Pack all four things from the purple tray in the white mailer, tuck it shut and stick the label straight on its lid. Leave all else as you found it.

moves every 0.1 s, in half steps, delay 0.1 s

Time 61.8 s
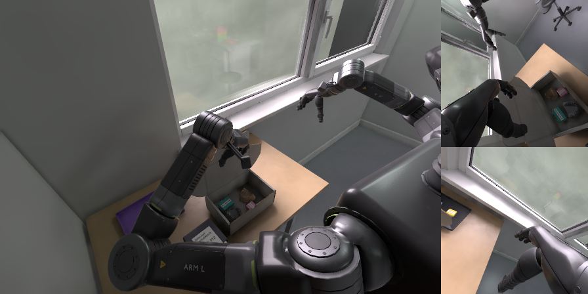C540 R588617436500600500453500588096t515488623i521606624m504606625r487607622l472604602e671600400 L503615371478594525426500433068t515494625i524412625m507412626r490459566l479461559e455608291

L499496498500500500500
hold
hold
B497499504
B489496517
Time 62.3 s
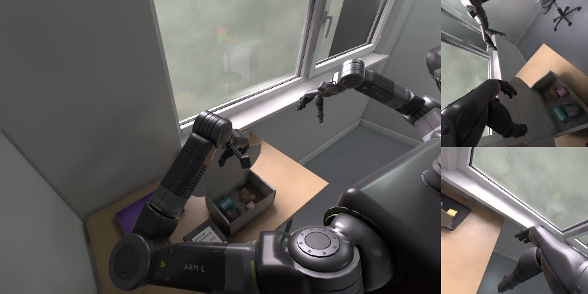C540 R588617436500600499453500589096t515488623i521606624m504606625r487607622l472604602e671600400 L503615371478594525426500433068t515494625i524412625m507412626r490459566l479461559e455608291

B478493536
L507494490500500500500 B468489551
B464488556
B466488551
B476492537
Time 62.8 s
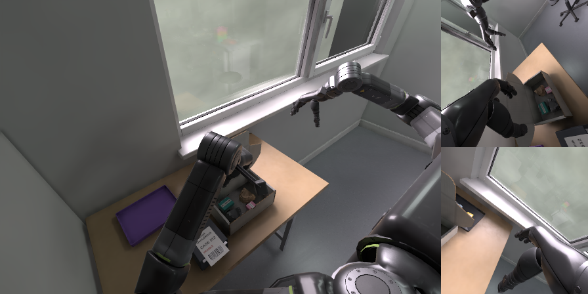C540 R579616423499600500440500580096t515488623i521606624m504606625r487607622l472604602e666599403 L505614345474594521437500422068t515494625i524412625m507412626r490459566l479461559e470608260

B488496518
R491506513500500498500
hold
hold
hold
